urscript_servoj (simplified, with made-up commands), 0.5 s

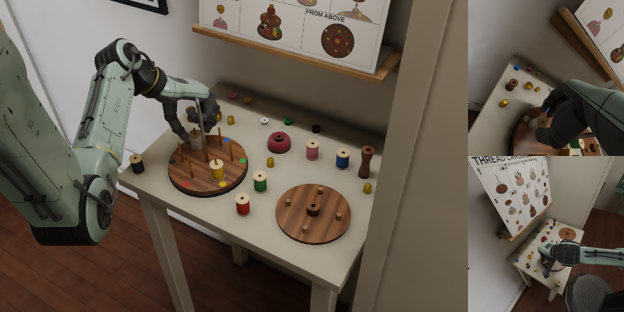R joints -45 5 96 -34 -83 48, 494 260 75, -2 -15 -99, 99 -13 0, 34, tips 19 30 149, 31 83 150, 8 83 150, -13 49 76. Torso joints 787. Camera 41 -454 800, 44 56 -70, 73 -67 -8
servoj([-0.7830, 0.0864, 1.6694, -0.5893, -1.4524, 0.8452])
rq_move(179)
set_thumb([0.019, 0.030, 0.149])
set_index([0.031, 0.083, 0.150])
set_middle([0.008, 0.083, 0.150])
set_ring([-0.013, 0.049, 0.076])
set_torso([0.787])

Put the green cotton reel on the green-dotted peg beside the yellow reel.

servoj([-0.5720, 0.0768, 1.7874, -0.3837, -1.3345, 0.5041])
rq_move(163)
set_thumb([0.019, 0.026, 0.149])
set_index([0.031, 0.086, 0.150])
set_middle([0.008, 0.087, 0.150])
set_ring([-0.013, 0.049, 0.080])
